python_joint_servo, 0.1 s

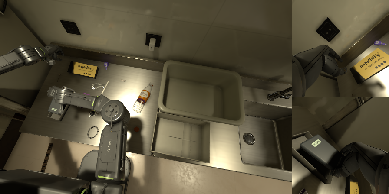R joints 85 -2 -104 80 63 -28 10, 484 231 892, 28 15 -95, 8 98 18, 58, tips 14 6 105, 17 76 105, 3 76 105, -10 76 102, -23 72 92. L joints 106 43 -117 82 67 -41 53, 685 250 992, 17 0 -99, -99 3 -17, 11, tips 13 -23 104, 13 -56 106, 5 -36 62, -8 -34 55, -18 -33 50. Torso joints 700. Base. Camera 249 -282 1666, 38 2 -92, 16 -99 5
right.servo_j([1.475, -0.040, -1.823, 1.395, 1.107, -0.493, 0.169])
right.gripper.move(0.058)
right.move_thumb(0.014, 0.006, 0.105)
right.move_index(0.017, 0.076, 0.105)
right.move_middle(0.003, 0.076, 0.105)
right.move_ring(-0.010, 0.076, 0.102)
right.move_little(-0.023, 0.072, 0.092)
left.servo_j([1.849, 0.752, -2.038, 1.431, 1.165, -0.715, 0.928])
left.gripper.move(0.011)
left.move_thumb(0.013, -0.023, 0.104)
left.move_index(0.013, -0.056, 0.106)
left.move_middle(0.005, -0.036, 0.062)
left.move_ring(-0.008, -0.034, 0.055)
left.move_little(-0.018, -0.033, 0.050)
torso.move(0.700)
base.move(0.000, 0.000, 0.000)

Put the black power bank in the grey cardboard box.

right.servo_j([1.441, -0.064, -1.795, 1.369, 1.058, -0.510, 0.183])
right.gripper.move(0.043)
right.move_thumb(0.016, 0.045, 0.095)
right.move_index(0.018, 0.055, 0.104)
right.move_middle(0.004, 0.063, 0.103)
right.move_ring(-0.010, 0.071, 0.102)
left.servo_j([1.849, 0.752, -2.037, 1.432, 1.163, -0.715, 0.931])
left.move_little(-0.018, -0.033, 0.049)
